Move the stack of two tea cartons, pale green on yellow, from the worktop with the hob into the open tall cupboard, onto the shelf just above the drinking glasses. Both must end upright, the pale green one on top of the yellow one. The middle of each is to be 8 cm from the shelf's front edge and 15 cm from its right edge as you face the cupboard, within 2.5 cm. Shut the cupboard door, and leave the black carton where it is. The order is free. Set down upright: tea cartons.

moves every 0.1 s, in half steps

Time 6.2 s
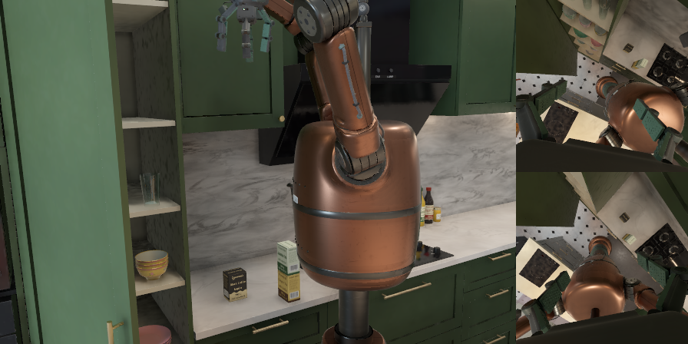C510 R495466624500600500505500600138e554444673 L492466556486597521576497565138e536455482

R500500500500500500486 L500500500500500500460
R499508504502498499500 L499500498500500500460
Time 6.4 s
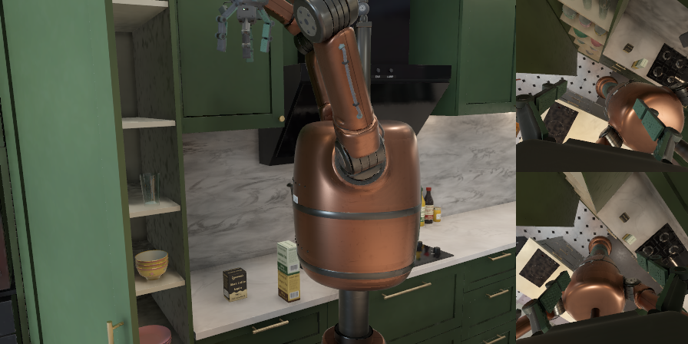C510 R495466624500600500505500600135e554443673 L492466556486597521576497565135e536455482

R494520509504496499500e484508515 L496502493500500500460
R487546519511490497500e466518531 L490502483502500500460
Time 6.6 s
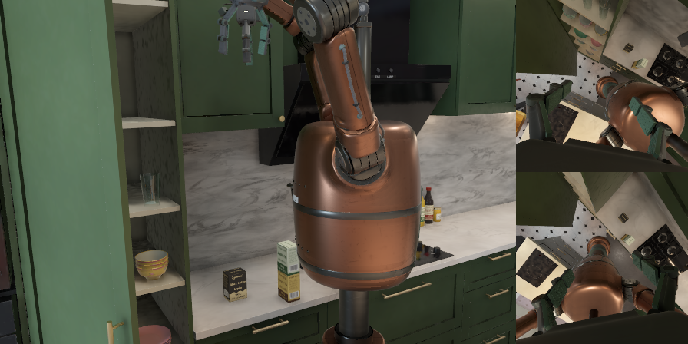C510 R494468625500600502504498600124e553444673 L492466555486597521576497565119e536456482

R476574529516484494500e448528545 L480506472504500501460
R465604541524478494500e431540553 L471508460506500501460
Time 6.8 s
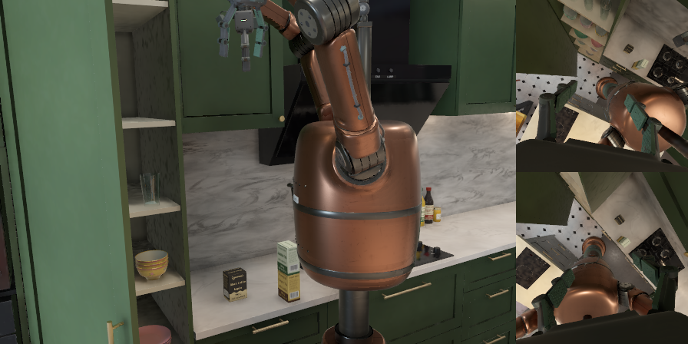C510 R493474627501600506500494600124e549446677 L491467554486597522576497565106e536457480

R458626547528474495500e436542550 L461512447508502502460
R453640548529472499500e451536541 L454512435508502502460
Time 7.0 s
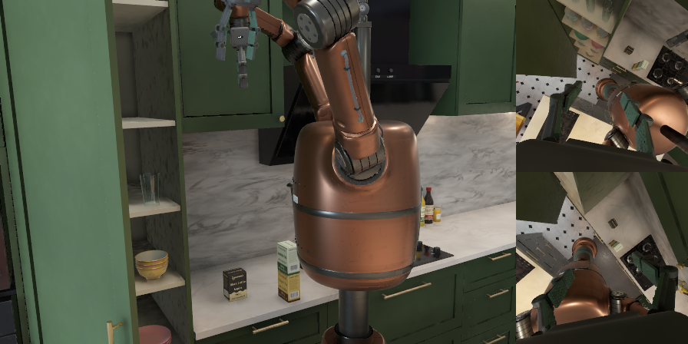C510 R489485631502599515492485599124e542450682 L488468549485596524576495564088e535459477

R454644544529470501500e466526529 L452514428509502504460
R455646540527468507500e472522524 L454514425509500504460
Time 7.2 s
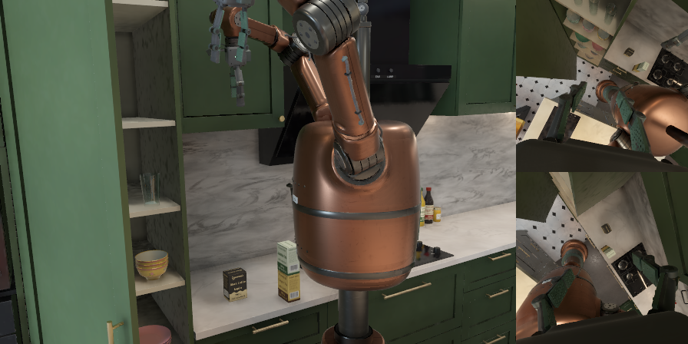C510 R484498636501597524483476596124e539453685 L483469543485595527577494564069e535462473

R454646536526468511500e474522521 L455516423509500504460
R453648532523466516500e470526523 L453516423507500504460
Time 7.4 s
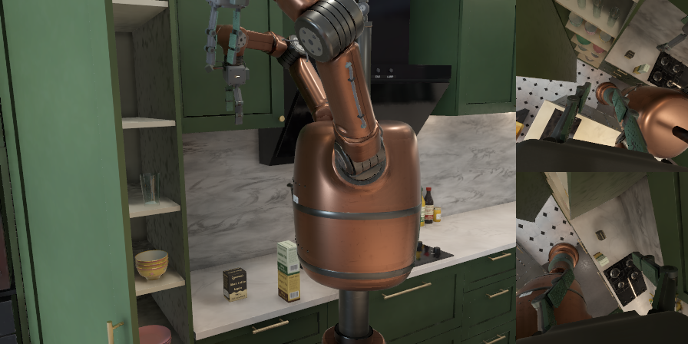C510 R480512639495595532474468591124e536455687 L479470536484594530577493563051e535466468

R453650525520466519500e458536527 L451518424507500504460
R453652515515466524500e459534525 L450520426509500504460
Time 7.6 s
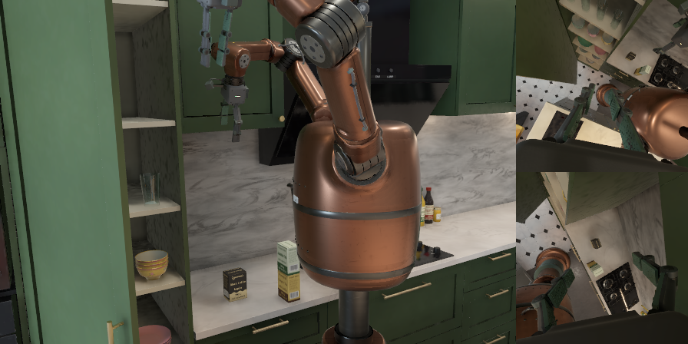C510 R475529642484591539465458583124e533457689 L473473527482593533577492563029e535469465

R455652506511466530500e462528513 L452520427509500504467
R459652492506468536500e462520497 L455520423509500504500
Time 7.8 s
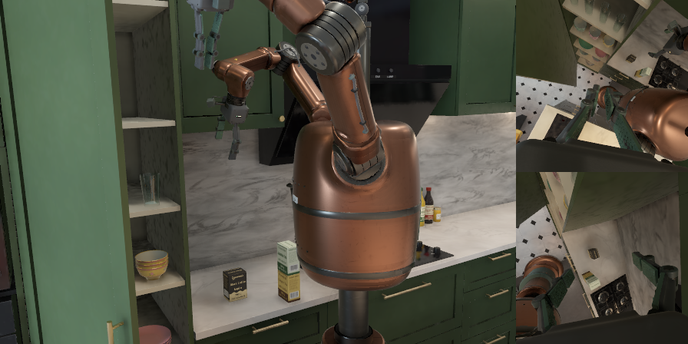C510 R470543642471587540460451578124e529460690 L468475521481591536577491563011e535472462

R461650482501472539500e451518480 L457520422509500506500
R464652479494482540500e435520462 L457522422509500506500
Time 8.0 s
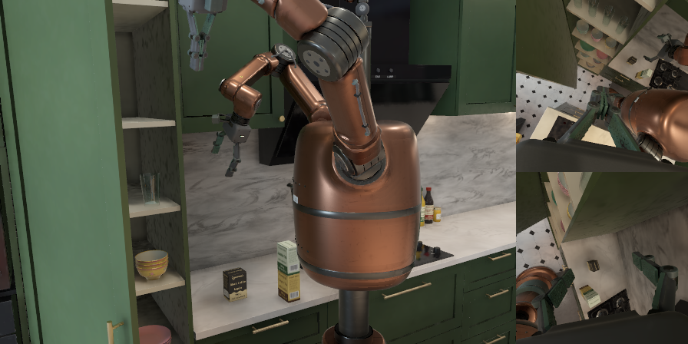C510 R467557641457582538461445574124e524462688 L465476513480590539578490562000e535475459

R466652479487494538500e418530447 L455524423509500506500
R471656491481508535500e402546437 L455526423507498504500
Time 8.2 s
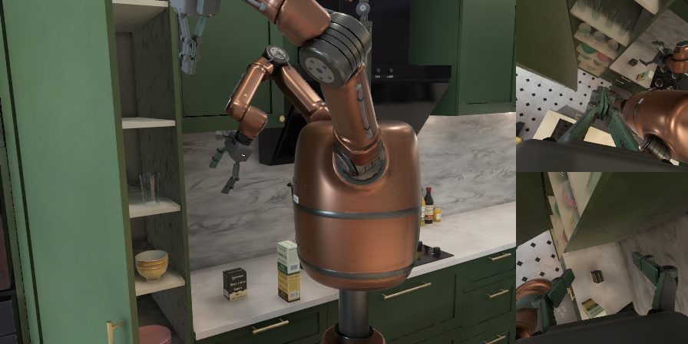C510 R464571639447578534466444576124e517464683 L461479506478588542578490562000e536478457

R478658505478524532500 L454526425507498504500
R485654519476538531500 L456528427507498506500
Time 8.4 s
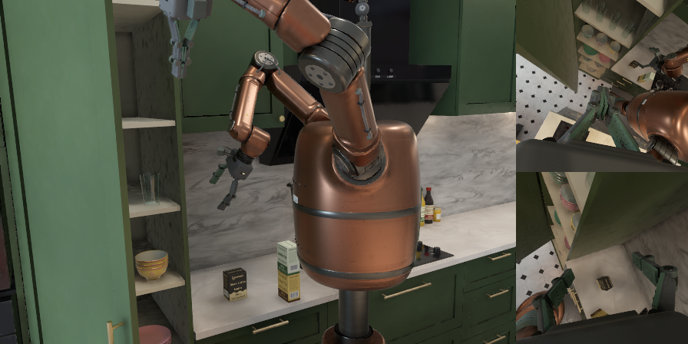C510 R462586639443575533478447582124e507469677 L456481499477587544578489562000e535481455

R490646522474548531500 L456528427508500508500
R494632525474554531500 L456528426508500508500
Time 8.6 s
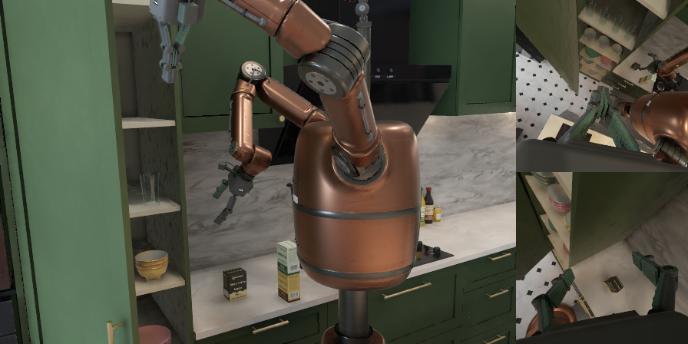C510 R461599641441572536495452588124e496479671 L452484492475585546578489562000e535483453

R501622529476558531500 L456530427508498508500
R510610533483560529500 L454532429507498506500
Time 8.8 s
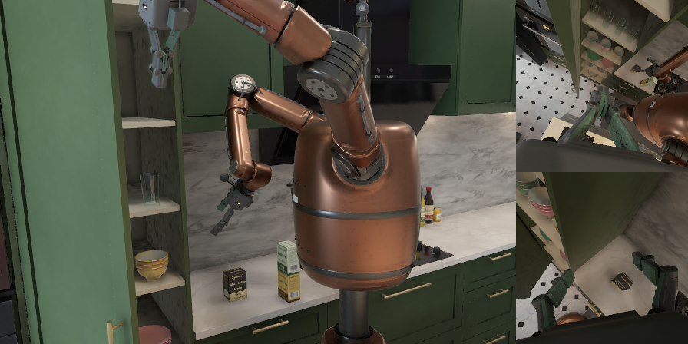C510 R461610644442569542517460590124e487491667 L448487486473583549578489562000e534485452

R522602538488562526500 L453534433507498506500
R530592538490564522500 L450536434506498508500
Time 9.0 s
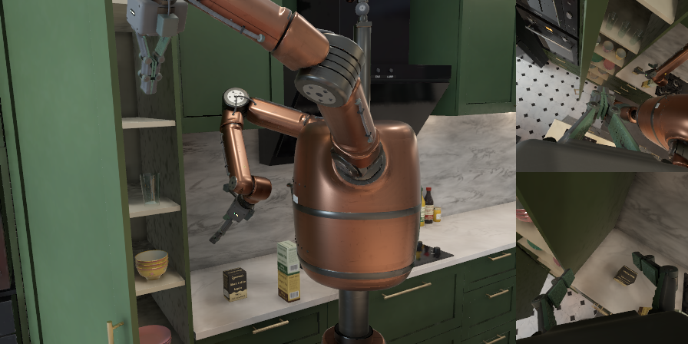C510 R463619647446567551537465586124e481503664 L444490479472582551578489562000e533487452

R536586540493566521500 L447538438506498510500
R538578538495566519500 L445540439506496510500e482514500
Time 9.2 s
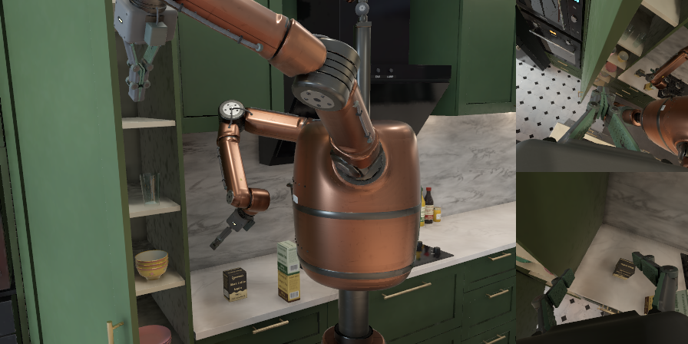C510 R466627651453565560556470577124e477514662 L439493473469580552578490562000e531489451

R542574537496566517500 L441540445506496510500
R543570533496566516500 L438542452506496510500
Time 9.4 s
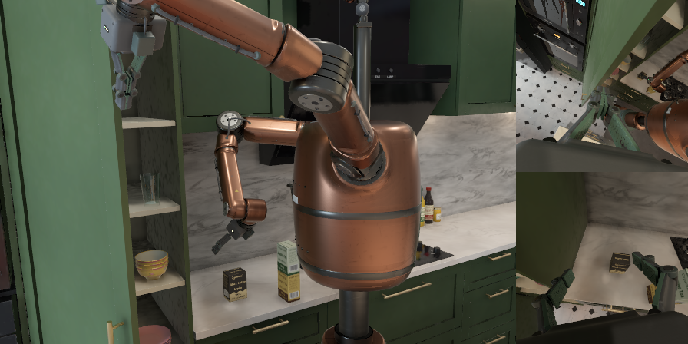C510 R470634654463563568573474563124e476524662 L433497468467578554578490562000e529490452

R546566532496566516500e494572501 L434542459506498510500
R546562532499566514500e498566501 L431544469506500510500
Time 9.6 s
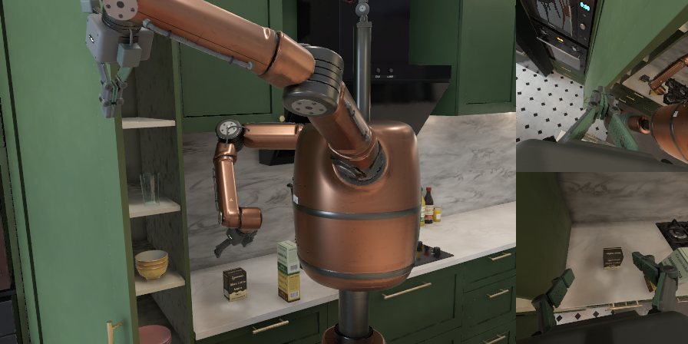C510 R474640657475562574586479547124e475532663 L427501464464575555578491562000e525492452

R548560530499566514500 L431542481508500510500
R548558532499568512500 L439536495506502510500
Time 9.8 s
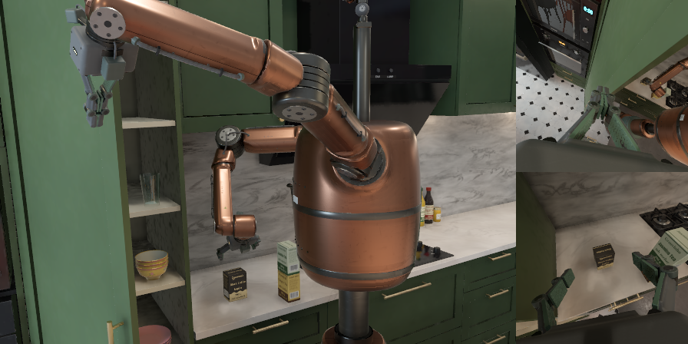C510 R479645659489561578595483527124e475538663 L421505463463573557578492562000e520495454

R550554533500568510500 L450526510506502508500
R551552537500568508500 L465516516503502505500
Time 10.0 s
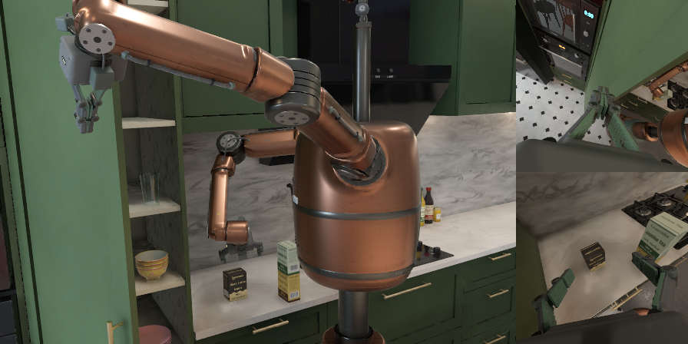C510 R483650662504561579599486506124e476544667 L416508463462571559579492561000e516497455

R555550538502568507500 L478510515501502502500
R555550538502568507500 L489506510
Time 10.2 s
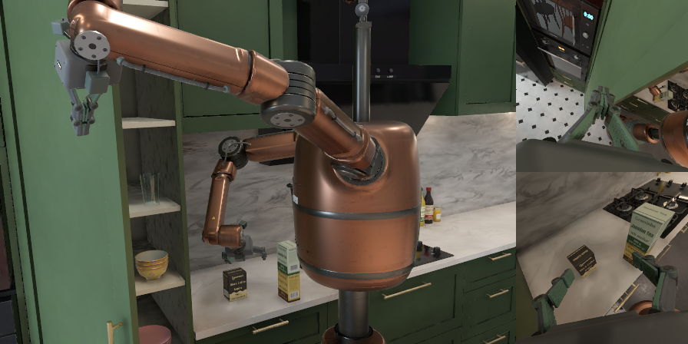C510 R486654665516561578599487490124e477549672 L415508465462571559579492560000e514498456

R555546538505568505500
R554546542505566505500 L500500500502500500500
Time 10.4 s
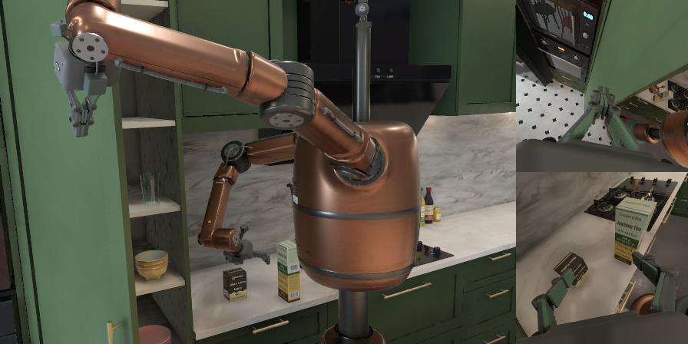C510 R493659669535560572592490463124e480554677 L414509465462571560580492560000e514498456

R555544544507566506500
R557544547507566506500
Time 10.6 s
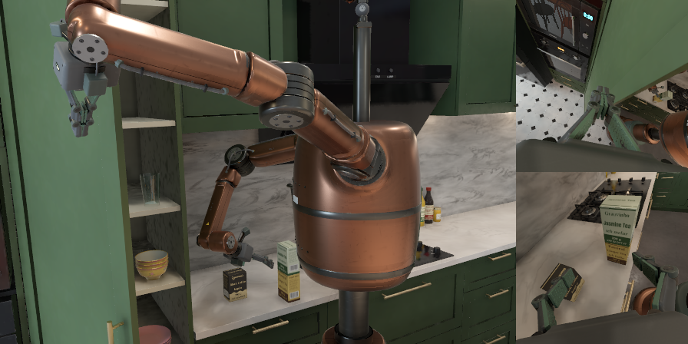C510 R498663673549559565583493444124e483558683 L414509465462570560580492560000e513498456

R557544547509568504500e551544578
R553540546507564504500
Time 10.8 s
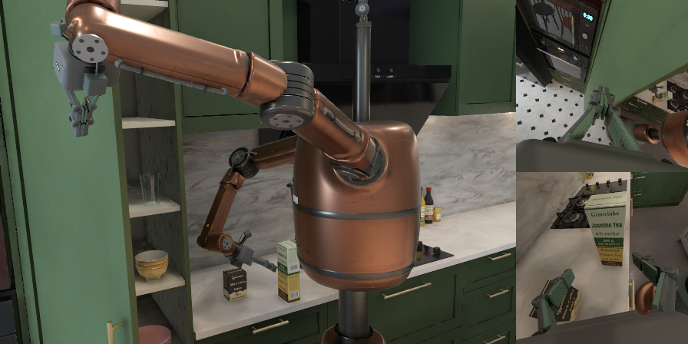C510 R503667677561558554569496428124e487562690 L414509465462570560580492560000e513498456

R549536543507558504500
R539526534505544503500
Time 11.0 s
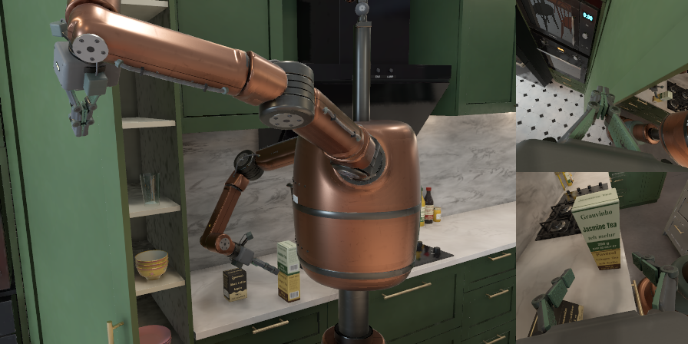C510 R506670680568557546558497419124e492565697 L414509465462570560580492560000e514498456

R527518523505530503500
R514510512503516503500
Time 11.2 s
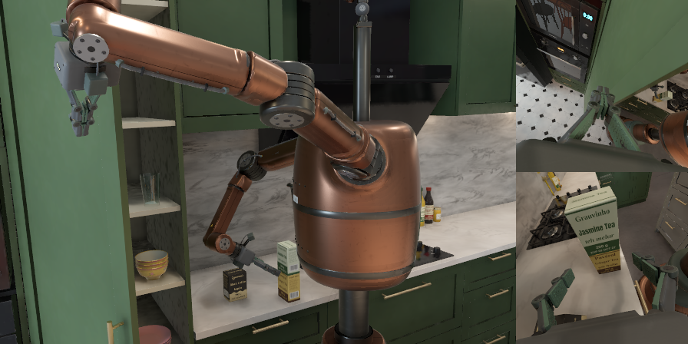C510 R509672683572557539547500412124e495566700 L414509465462570560580492560000e514498456

R505504503
R502500500500502500500
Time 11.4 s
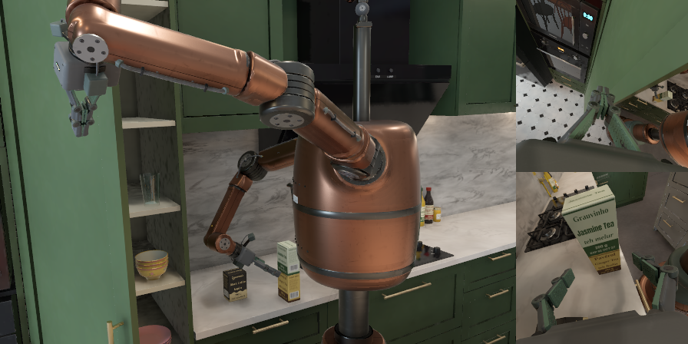C510 R510672684573557538546501411124e495567701 L414509465462570560580492560000e514498456

hold
hold
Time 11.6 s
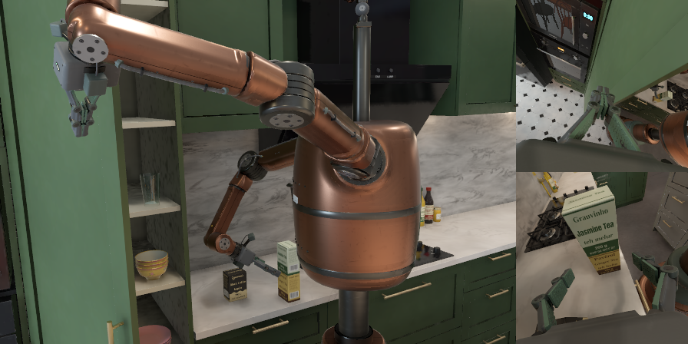C510 R510672684573557537546500411124e495567701 L414509465462570560580492560000e514498456

hold
hold
R508502502
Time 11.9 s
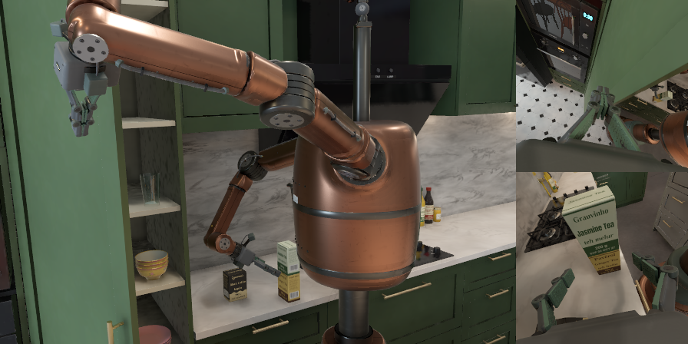C510 R510672684573557538546500411124e496567701 L414509465462570560580492560000e514498456

R518508502
R534518510
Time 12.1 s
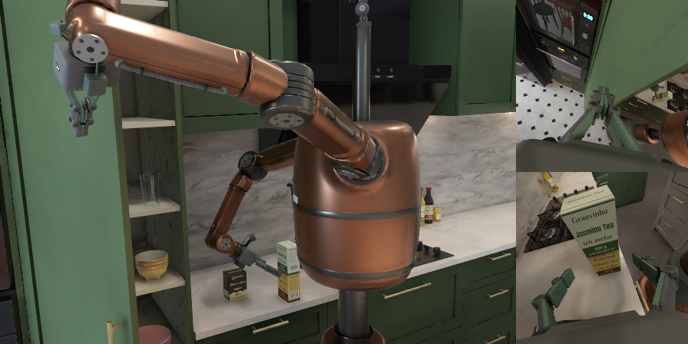C510 R511673684573557538546500411124e496567702 L414509465462570560580492560000e514498456

R548526516 L501498502
R556534522
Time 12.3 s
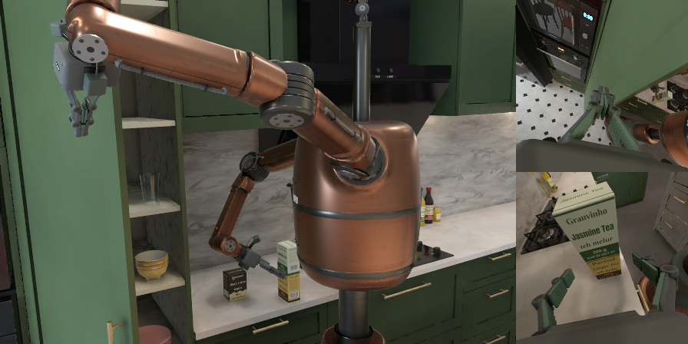C510 R516676685573557538546500411124e497568703 L414509465462570560580492560000e514498456

R554538523
R550536524
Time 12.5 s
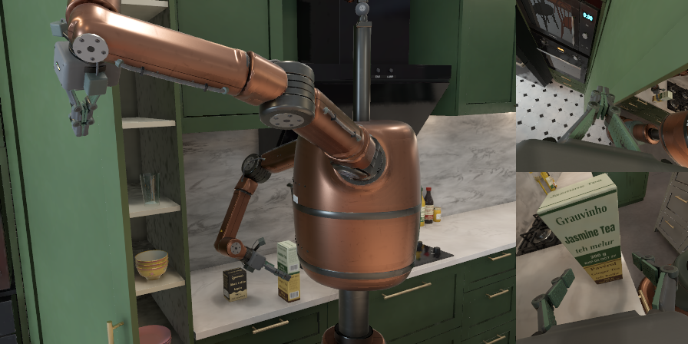C510 R521679688573557538546500411124e499570705 L414509465462570560580492560000e514498456

R542532521500500500484
R535526517
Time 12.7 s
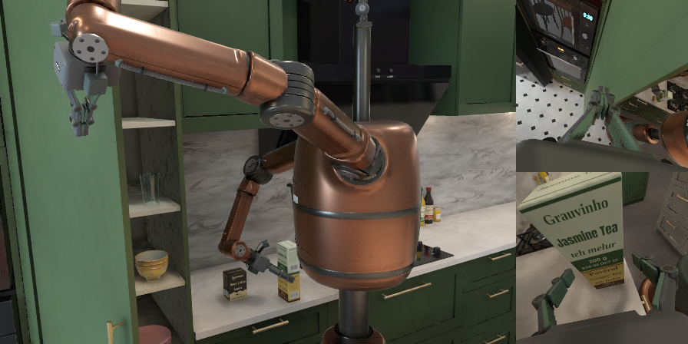C510 R525682690573557538546500411122e501572706 L414509465462570560580492560000e514498456

R526520512500500500473
R518514511
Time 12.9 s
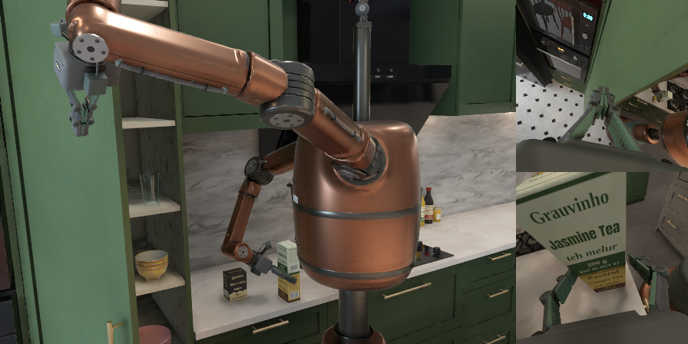C510 R527684691573557538546500411107e502573706 L414509465462570560580492560000e514498456

R511508507
R505504503
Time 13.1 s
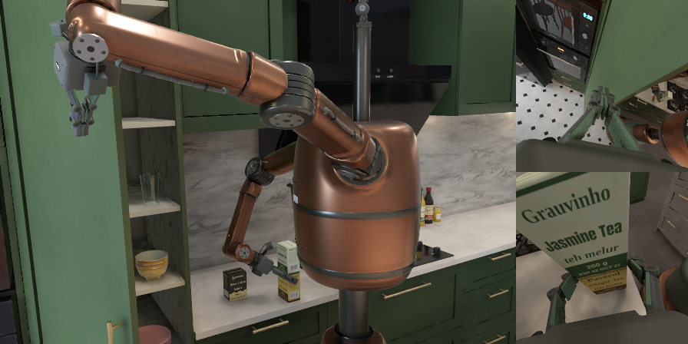C510 R528685691573557538546500411097e503574707 L414509465462570560580492560000e514498456

hold
R502500500500500502482
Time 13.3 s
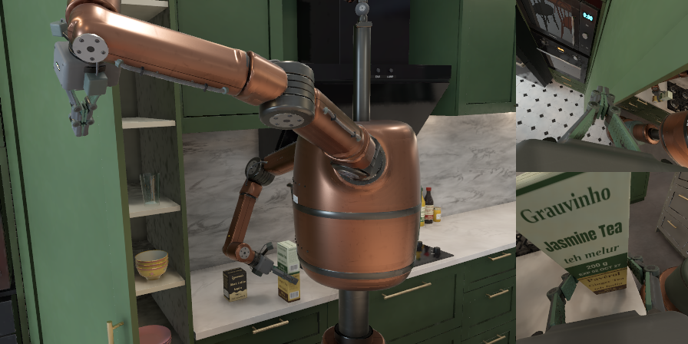C510 R528685691573557538546500411095e503574707 L414509465462570560580492560000e514498456

hold
hold
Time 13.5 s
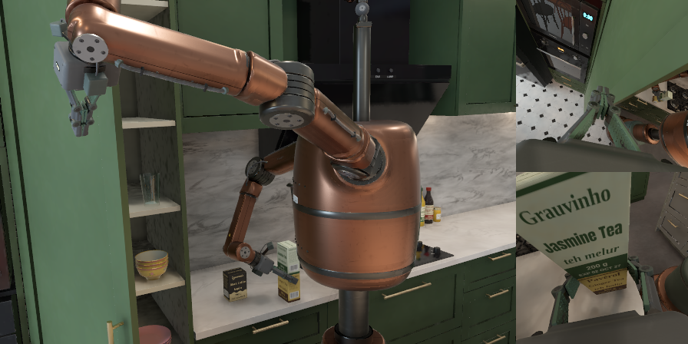C510 R528685691573557538546500411086e503573707 L414509465462570560580492560000e514498456

hold
hold
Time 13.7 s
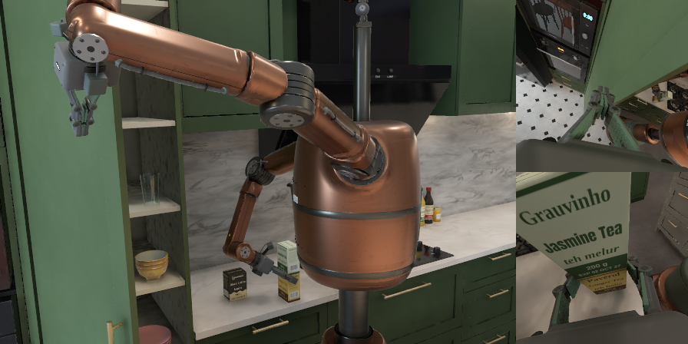C510 R528685691573558537546500411083e503573707 L414509465462570560580492560000e514498456

hold
R500500500500500500495
hold
R500498500
R500492500
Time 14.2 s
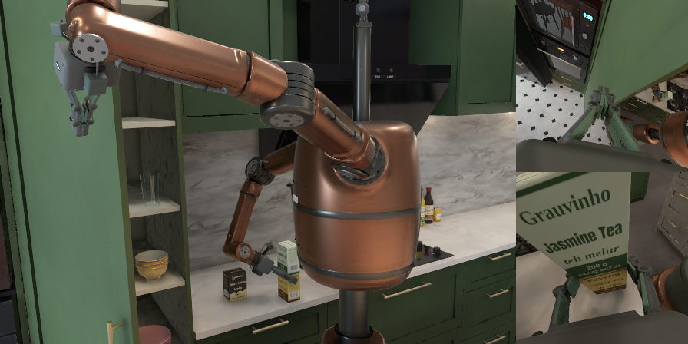C510 R528685691573558537546500411083e503573707 L414509465462570560580492560000e514498456

R500482500
R500466500
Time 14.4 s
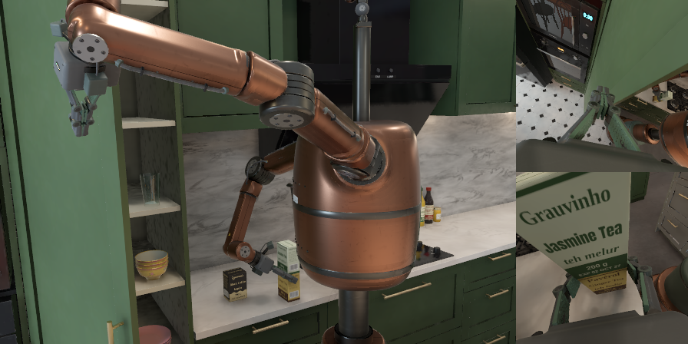C510 R528684691573558537546500411083e503572708 L414509465462570560580492560000e514498456

R500456500
R500458500500500498500
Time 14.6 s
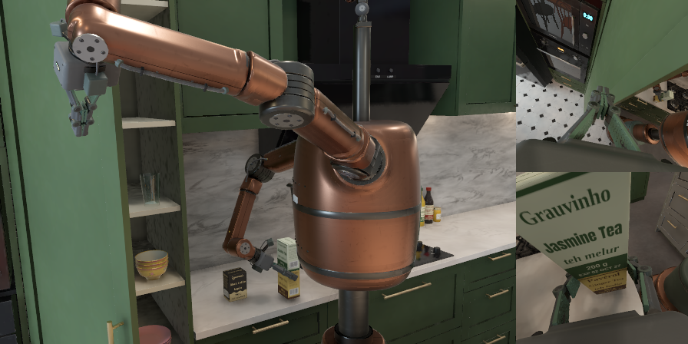C510 R528680691572558538546501411083e503569709 L414509465462570560580492560000e514498456

R500468500
R500482500
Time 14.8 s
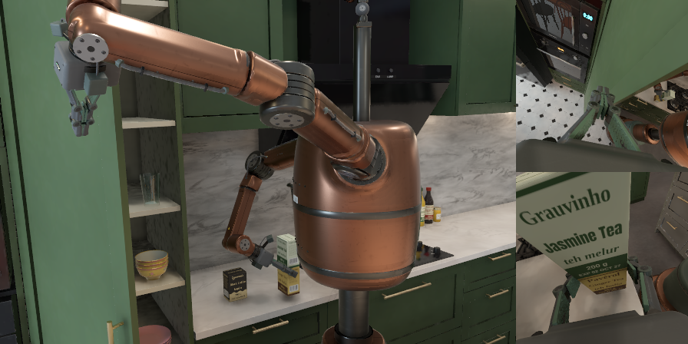C510 R528677691573558538546500411083e503567710 L414509465462570560580492560000e514498456

hold
hold
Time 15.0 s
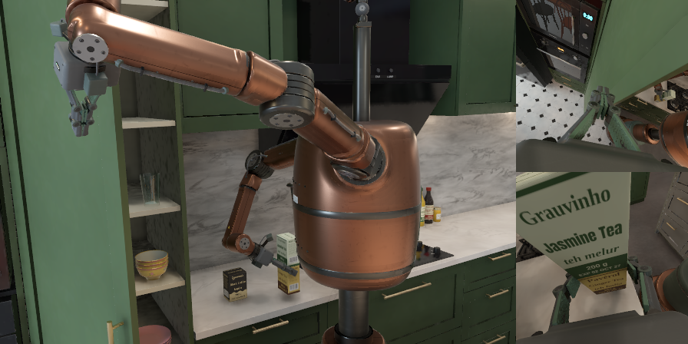C510 R528676691573557538546500411083e503567710 L414509465462570560580492560000e514498456

hold
R497496497500498500500
